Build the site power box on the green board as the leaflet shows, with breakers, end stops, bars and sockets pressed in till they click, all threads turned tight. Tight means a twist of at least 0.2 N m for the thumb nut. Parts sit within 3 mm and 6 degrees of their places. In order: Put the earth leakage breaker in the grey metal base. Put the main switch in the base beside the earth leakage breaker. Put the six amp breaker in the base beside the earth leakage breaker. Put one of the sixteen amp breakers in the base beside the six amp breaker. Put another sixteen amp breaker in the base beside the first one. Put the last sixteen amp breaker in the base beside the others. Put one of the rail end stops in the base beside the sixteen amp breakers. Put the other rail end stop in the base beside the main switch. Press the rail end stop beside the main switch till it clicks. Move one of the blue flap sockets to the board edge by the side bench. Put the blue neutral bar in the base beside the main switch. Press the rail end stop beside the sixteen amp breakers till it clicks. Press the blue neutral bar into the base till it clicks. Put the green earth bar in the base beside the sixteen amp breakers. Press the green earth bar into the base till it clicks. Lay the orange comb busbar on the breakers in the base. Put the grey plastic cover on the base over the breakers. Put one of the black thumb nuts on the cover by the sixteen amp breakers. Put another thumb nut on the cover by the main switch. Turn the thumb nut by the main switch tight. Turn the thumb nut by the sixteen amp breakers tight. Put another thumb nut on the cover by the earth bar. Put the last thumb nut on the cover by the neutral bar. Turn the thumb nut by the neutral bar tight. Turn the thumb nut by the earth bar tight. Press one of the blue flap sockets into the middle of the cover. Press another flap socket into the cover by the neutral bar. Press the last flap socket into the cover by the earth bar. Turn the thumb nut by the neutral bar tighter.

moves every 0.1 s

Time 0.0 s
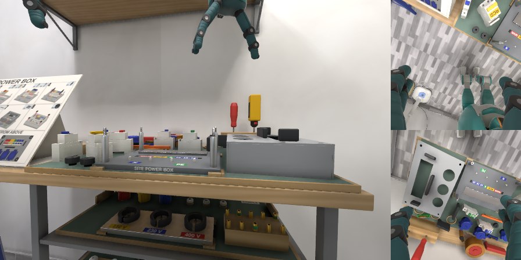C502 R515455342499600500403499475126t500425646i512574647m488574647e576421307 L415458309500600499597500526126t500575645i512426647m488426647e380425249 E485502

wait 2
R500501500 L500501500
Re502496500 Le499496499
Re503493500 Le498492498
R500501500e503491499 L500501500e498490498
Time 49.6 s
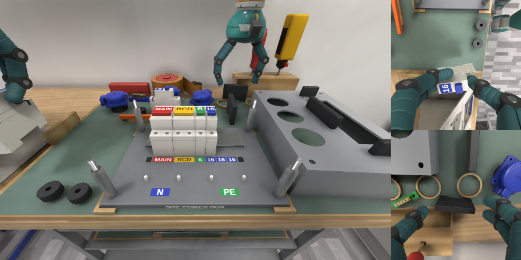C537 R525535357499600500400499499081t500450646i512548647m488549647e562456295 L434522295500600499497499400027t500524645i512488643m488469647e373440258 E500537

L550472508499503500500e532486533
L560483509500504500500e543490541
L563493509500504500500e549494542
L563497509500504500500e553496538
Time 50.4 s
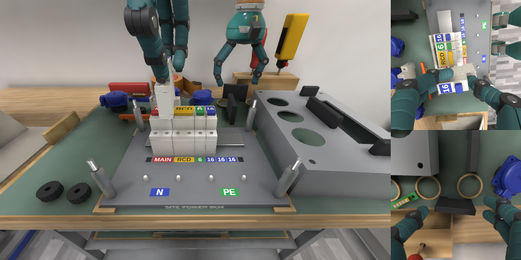C537 R525535357499600500400499499081t500450646i512548647m488549647e562457295 L490514303499600499485499401027t500524645i512489643m488470647e417436287 E500537

L557499509500504499500e553505512
L549503507501503500500
L533510505501502500500
L518521503
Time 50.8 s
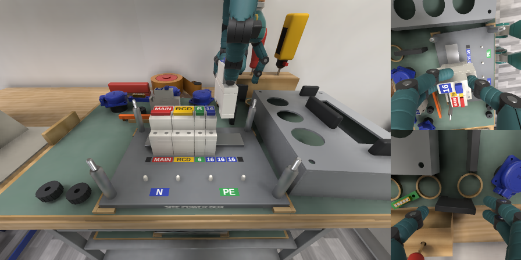C537 R525535357499600500400499499081t500450646i512548647m488549647e562457295 L508516306499600499481499402027t500524645i512489643m488470647e437439292 E500537

L507531502
L501534501501500499500
L500528500
L500518500
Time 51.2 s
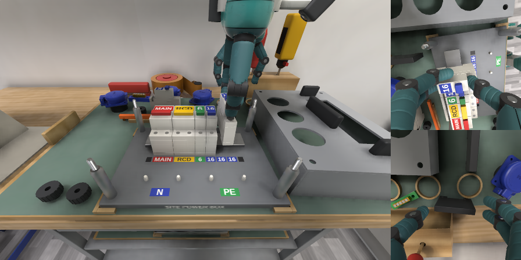C537 R525535357499600500400499499081t500450646i512548647m488549647e562457295 L510530306499600499481499402027t500524645i512489643m488470647e440447294 E500537

L500508500
hold
hold
L498500500501501500500
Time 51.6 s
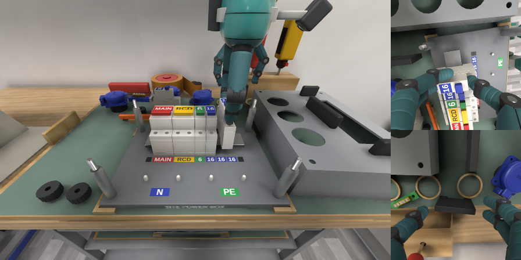C537 R525535357499600500400499499081t500450646i512548647m488549647e562457295 L510531306500600500481500402027t500524645i512489643m488470647e440448294 E500537

L496501499502502501500
L495501499503501501500
L496501499503501501500
L498503500
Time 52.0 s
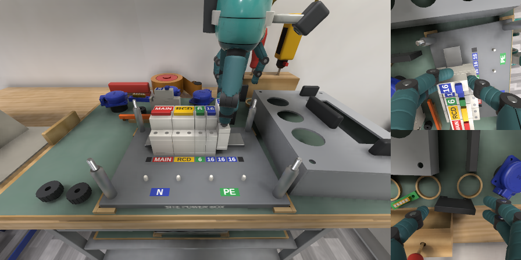C537 R525535357499600500400499499081t500450646i512548647m488549647e562457295 L508532306498600504479503402027t500524645i512489643m488470647e440447294 E500537

L499506500
L500507500
L500507500
L500508500
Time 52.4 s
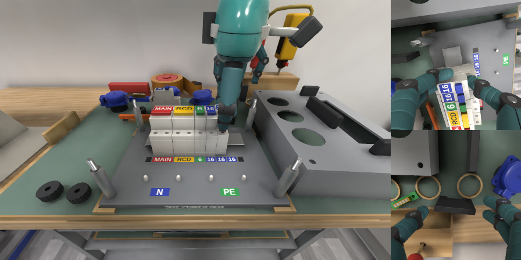C537 R525535357499600500400499499081t500450646i512548647m488549647e562457295 L508535306498600504478503402027t500524645i512489643m488470647e440449294 E500537

L500509500
L500511500t500487496m500523493
L499514500e503505501
Lt500484495m500519496
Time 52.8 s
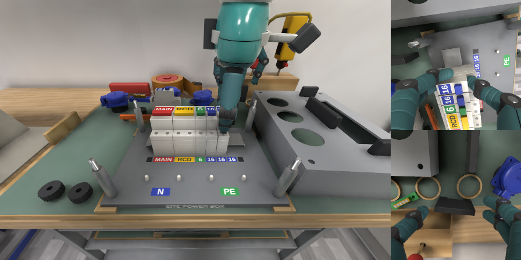C537 R525535357499600500400499499081t500450646i512548647m488549647e562457295 L508536306498600504478504402027t500523644i512489643m488469647e441450294 E500537

hold
L499507501
L499502501
L499497501
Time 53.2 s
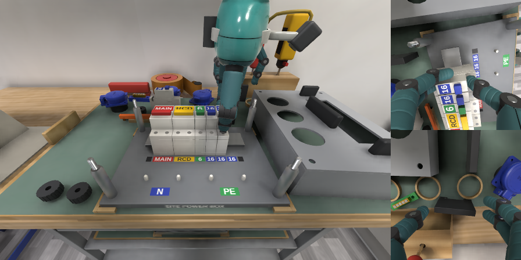C537 R525535357499600500400499499081t500450646i512548647m488549647e562457295 L508536306498600504478503402027t500522644i512489643m488468647e441449294 E500537

L499494501
L500495501
hold
hold
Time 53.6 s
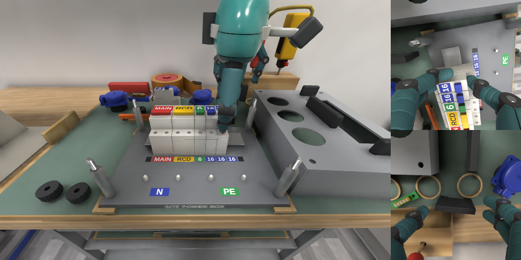C537 R525535357499600500400499499081t500450646i512548647m488549647e562456295 L508535306498600504478503402027t500523645i512489643m488468648e440448294 E500537

hold
L500498501t500488496m500515497
L500500501t500496499m500505499
Lt500501500i500499500m500499500
Lt500502500i500498500m500497500
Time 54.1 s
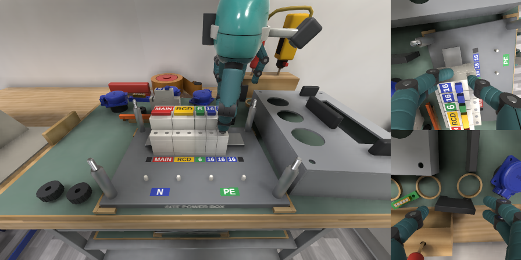C537 R525535357499600500400499499081t500450646i512548647m488549647e562456295 L508535306498600504479504402030t500525646i512488643m488468648e440449294 E500537

L500500500t500502500i500496501m500496500
L500500500t500503500i500495501m500495500
L500495499t500509499i500483502m500493499
L500489499t500506499i500488502m500501499
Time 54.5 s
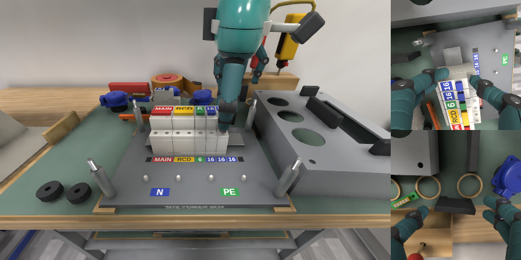C537 R525535357499600500400499499081t500450646i512548647m488549647e562457295 L508533306498600504479503402043t500531645i512479645m488462648e440448294 E500537

L498482502500498500500t500508500i500484502m500498499
L495479505499494500500t500504500i500489501m500501499
L489485512499485500500i500492501m500501500
L483493520499476500500
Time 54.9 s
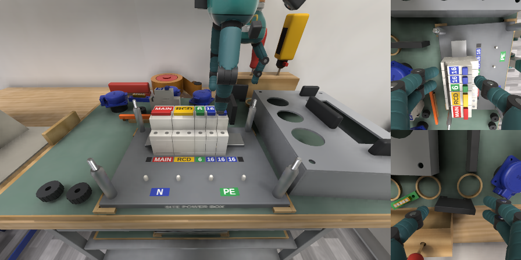C537 R525535357499600500400499499081t500450646i512548647m488549647e562457295 L504526310498600503495503400054t500536645i512466646m488463647e437444293 E500537

L477498527499468500500e487497499
L473500531499462500500i500499500m500501500e486498499
L471499533500460499500e485500499
L471500533500460499500e486502499
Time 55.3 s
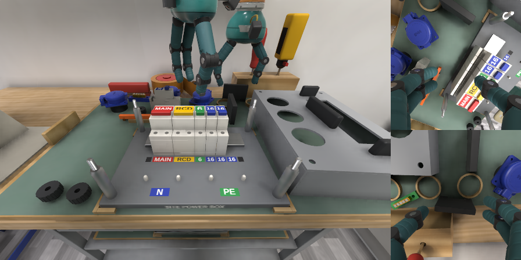C537 R525535357499600500400499499081t500450646i512548647m488549647e562457295 L492526324498600500550502414055t500536645i512465647m488464647e431444293 E500537

L471500533500460499500e488502499
L471502533500460499500
L474504531500464499500
L477508527500468499500
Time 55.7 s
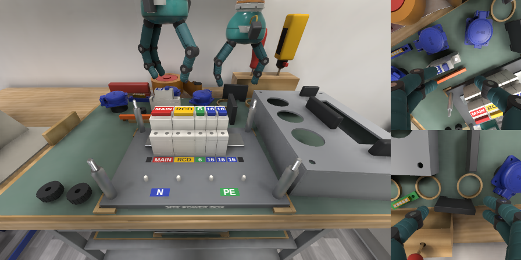C537 R525535357499600500400499499081t500450646i512548647m488549647e562457295 L480527338499600499590500456055t500536645i512465647m488464647e426446292 E500537

L483511519500477500500
L490511511501486500500
L496507505501494500500
hold
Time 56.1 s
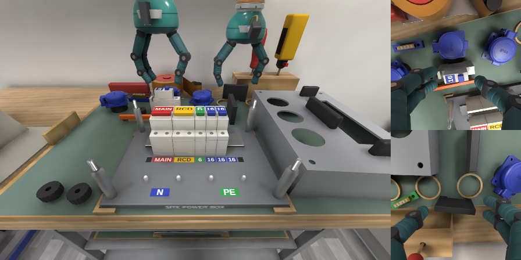C537 R525535357499600500400499499081t500450646i512548647m488549647e562457295 L476531342500600499596500473055t500536645i512465647m488464647e425449293 E500537

L500501500500500500500
hold
hold
L500503498
L500507498
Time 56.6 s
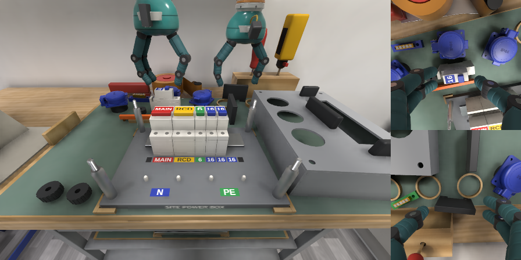C537 R525535357499600500400499499081t500450646i512548647m488549647e562457295 L476531342500600499596500473055t500536645i512465647m488464647e425449293 E500537

L500513499
L500516500t500496500i500504500m500504500
L500513500t500497500i500502500m500503500
L500508500i500503500m500503500
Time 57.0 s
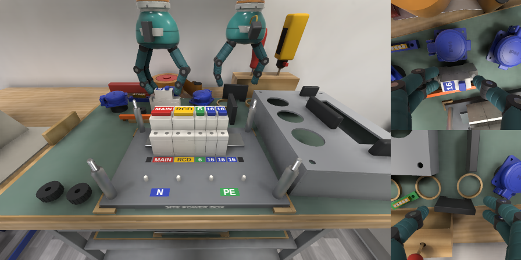C537 R525535357499600500400499499081t500450646i512548647m488549647e562457295 L476538341500600499596500473050t500534645i512467647m488467647e426453294 E500537

L501504500t500497500i500503500m500503500
Lt500493499i500506499m500506499
L500500500t500498500i500502500m500503500
Lt500497500i500503500m500504500
Lt500496501i500504501m500505500
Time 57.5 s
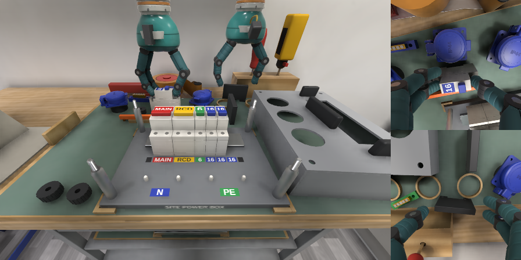C537 R525535357499600500400499499081t500450646i512548647m488549647e562457295 L476538341500600499596500473042t500530645i512471646m488471647e426453294 E500537

L500500500
Lt500501500i500505500m500501500
Lt500496499i500502499m500504499
Lt500492497i500504498m500507498
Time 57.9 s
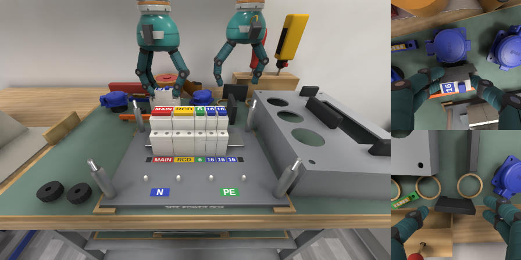C537 R525535357499600500400499499081t500450646i512548647m488549647e562457295 L476538341500600499596500473039t500529646i512476647m488472647e426453294 E500537

Lt500488497i500505498m500510498
L500501500m500510498
Lt500489497i500504499m500511497
Lm500513497
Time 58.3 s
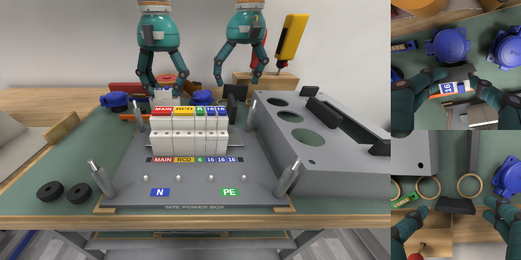C537 R525535357499600500400499499081t500450646i512548647m488549647e562457295 L476539341500600499596500473033t500527645i512481645m488472647e426453294 E500537

Li500502500
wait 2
L500495500t500485496i500504499m500516496
L500487500t500484495i500505498m500517495
L501473499501501500500t500483495i500506498m500519495
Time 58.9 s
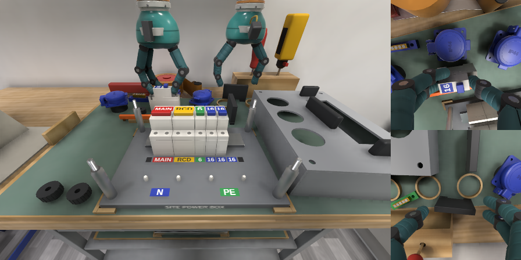C537 R525535357499600500400499499081t500450646i512548647m488549647e562457295 L476536341500600499596500473030t500525645i512484644m488471647e425452294 E500537

L504463496500505500500m500521495
L512459489500513500500t500485495m500521494e501474494
L520461481500522500500m500522494
L528470473500532500500
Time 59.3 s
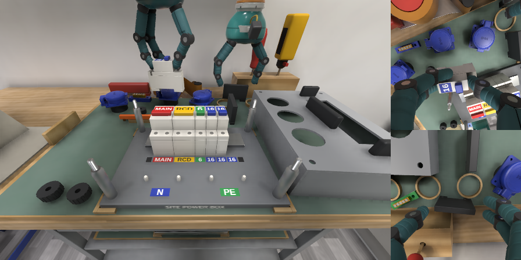C537 R525535357499600500400499499081t500450646i512548647m488549647e562457295 L481519337500600500589500455028t500524645i512488643m488470648e425442291 E500537

L534481468499539500500
L536492466499542501500
L538497465500543500500
L537500465500542500500e521499501
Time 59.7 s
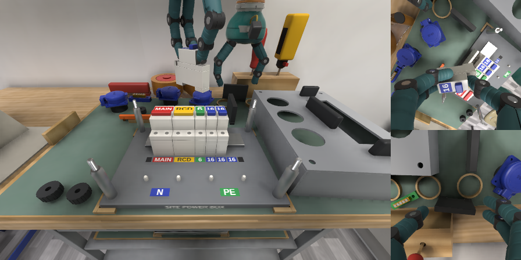C537 R525535357499600500400499499081t500450646i512548647m488549647e562457295 L497514322500600500546500411028t500524645i512488643m488470648e431439291 E500537

L536500466500541500500e523499501
L532501469500537500500e522502501
L527504474499531500500e519505501
L518511484500521500500e514507501
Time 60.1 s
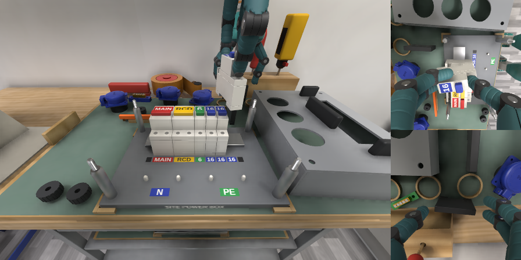C537 R525535357499600500400499499081t500450646i512548647m488549647e562457295 L510515310499600500496500400028t500524645i512488643m488470648e441440292 E500537

L509522491500512500500e509512503
L503530496
L501534499
L500528500
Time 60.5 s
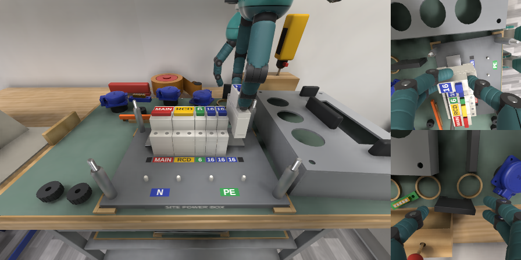C537 R525535357499600500400499499081t500450646i512548647m488549647e562457295 L514527306499600500480500402028t500524645i512488643m488470648e444447293 E500537

L500517500500500499500
L500507500
L500502500
hold
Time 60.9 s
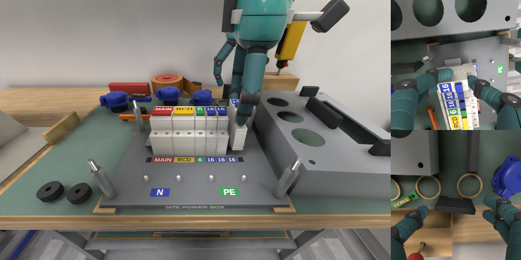C537 R525535357499600500400499499081t500450646i512548647m488549647e562457295 L514532306500600500480500402028t500524645i512488643m488470648e444449294 E500537

hold
L498500500501500501500
L496501500502501501500
L496501500502501501500
L497501500502500501500
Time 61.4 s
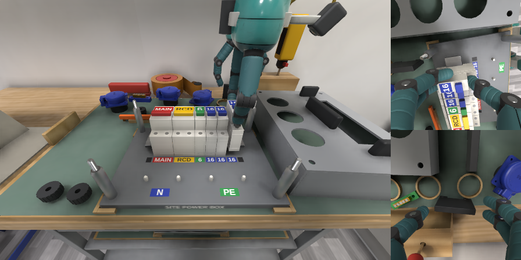C537 R525535357499600500400499499081t500450646i512548647m488549647e562457295 L513532306499600502479502402028t500524645i512488643m488470648e444449294 E500537

L498503500
L499505500
L500507500
L500507500t500487496m500523493
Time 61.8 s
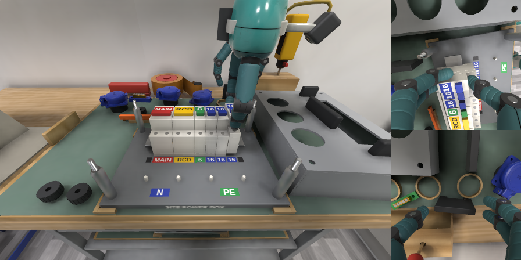C537 R525535357499600500400499499081t500450646i512548647m488549647e562457295 L512534306498600503479503402028t500524645i512488643m488470648e444450294 E500537

L500508500
L500509500
L500512500
L499514500
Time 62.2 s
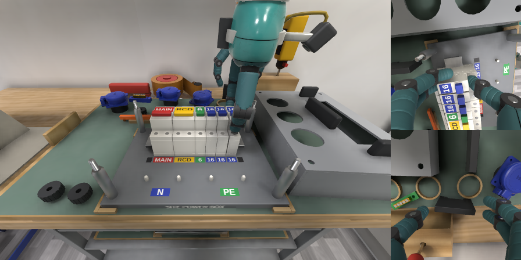C537 R525535357499600500400499499081t500450646i512548647m488549647e562457295 L512536307498600504480503402028t500524645i512488643m488470647e445451294 E500537

L499513500t500484495m500519496
L499512500
L499507500
L499502500
